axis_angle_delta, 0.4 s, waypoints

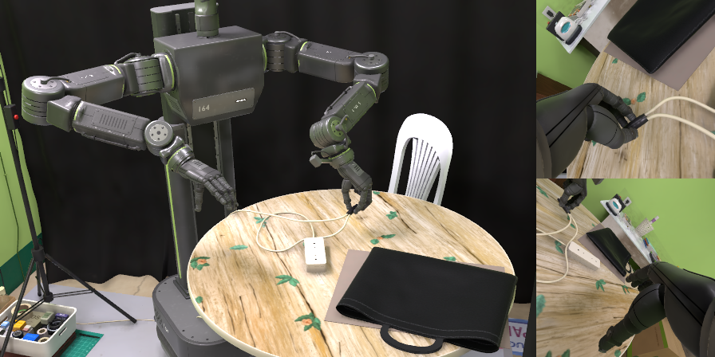R 504 -213 880, 30 3 -95, 78 57 27, 81, tips 13 -10 103, 18 89 104, 3 90 105, -11 90 102, -24 88 86. L 562 135 797, -10 -6 -99, -85 -51 11, 8, tips 13 -28 104, 21 -48 105, 4 -49 105, -9 -36 47, -18 -35 43. Camera 1682 -708 1530, -80 43 -42, 49 87 -4

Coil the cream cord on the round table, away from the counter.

right position: 0.0 0.0 0.0; rotation: 0.88 0.02 0.47 0.1
left position: 5.8 -6.7 -0.1; rotation: 0.02 0.00 1.00 22.8; gripper: 0.0; thumb: 0.3 -2.0 -0.8; index: -0.2 1.0 -0.4; middle: 0.1 0.9 -0.5; ring: 0.0 0.0 0.0; little: 0.0 0.0 0.0
